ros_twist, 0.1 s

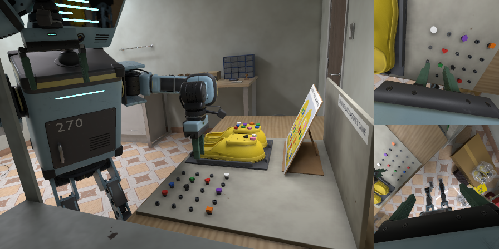R 419 -107 407, 0 0 -100, 0 -100 0, 110. L 495 250 114, 1 -1 -100, 49 -87 2, 32. Base. Camera 1091 -239 440, -77 58 -28, 62 78 -10

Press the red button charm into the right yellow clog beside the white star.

right_twist: {linear: {x: 0.000, y: 0.000, z: 0.000}, angular: {x: 0.00, y: 0.00, z: 0.00}}
right_gripper: {position: 0.110}
left_twist: {linear: {x: -0.019, y: -0.217, z: -0.058}, angular: {x: 0.00, y: 0.00, z: 0.00}}
left_gripper: {position: 0.032}
cmd_vel: {linear: {x: 0.000, y: 0.000}, angular: {z: 0.00}}
